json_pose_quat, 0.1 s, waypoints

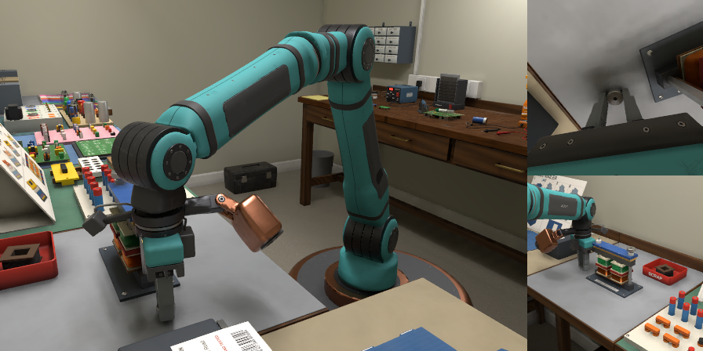R 853 124 16, 0 0 -100, -45 -89 0, 27. Base. Camera 1139 605 390, -68 -67 -31, -70 71 1
{"arm": {"position": [0.853, 0.124, 0.016], "rotation": [0.000, 0.973, -0.230, 0.001], "gripper": 0.027}, "base": [0.000, 0.000, 0.000]}

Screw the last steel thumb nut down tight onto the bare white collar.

{"arm": {"position": [0.852, 0.124, 0.087], "rotation": [0.000, 0.973, -0.232, 0.001], "gripper": 0.022}}
